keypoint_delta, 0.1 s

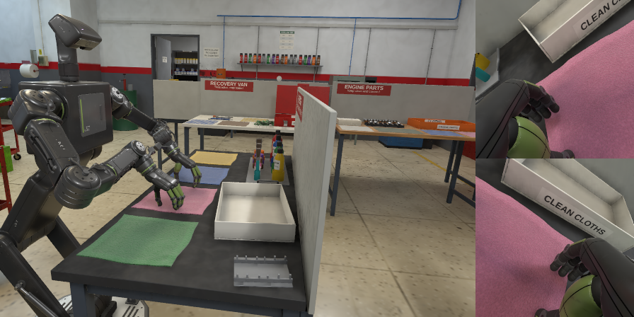R -231 459 1074, 5 100 8, 99 -3 -16, 54, tips 15 12 125, 21 81 125, 4 82 125, -13 82 121, -28 83 109. L -200 457 1278, 3 99 -10, -99 5 15, 54, tips 15 -13 125, 21 -81 125, 4 -81 125, -12 -82 121, -28 -84 109. Base. Camera 481, 1 25 97, 100 -4 0

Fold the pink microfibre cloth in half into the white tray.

R501504500505500500496500501t500500500i500500500r500500500l500500500 L499503500t500500500i500500500m500500500r500500500l500500500 B500500500
